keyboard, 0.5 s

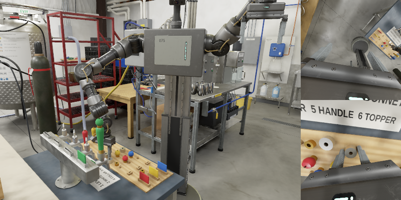R -252 631 1092, 0 100 1, -91 -1 41, 40. L 392 -16 773, 0 100 0, -95 0 31, 110. Base. Camera 655, 0 26 97, 100 -1 0

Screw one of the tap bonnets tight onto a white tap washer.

R> a1 r13 s1 q3 x40
